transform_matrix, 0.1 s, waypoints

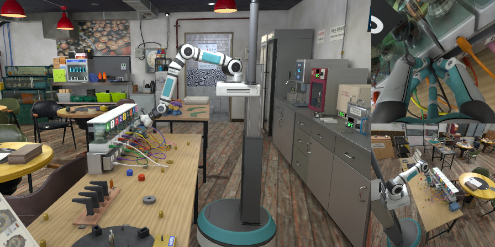R 723 220 967, 80 3 -60, -60 -2 -80, 17, tips 0 -25 147, 13 -5 144, 8 9 143, -8 10 143, -13 -5 144. Base. Camera 137 2084 1418, 12 -97 -21, -99 -12 -1
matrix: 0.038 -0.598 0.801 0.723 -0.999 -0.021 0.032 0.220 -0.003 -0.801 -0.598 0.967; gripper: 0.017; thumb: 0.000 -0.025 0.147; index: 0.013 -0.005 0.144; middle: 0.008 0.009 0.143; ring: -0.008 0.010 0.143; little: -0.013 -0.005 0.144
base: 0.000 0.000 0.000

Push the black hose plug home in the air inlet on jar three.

matrix: 0.038 -0.598 0.801 0.723 -0.999 -0.021 0.032 0.221 -0.002 -0.801 -0.598 0.969; gripper: 0.001; thumb: 0.000 -0.023 0.146; index: -0.004 0.002 0.132; middle: -0.003 -0.003 0.132; ring: 0.001 -0.002 0.134; little: 0.003 0.002 0.132
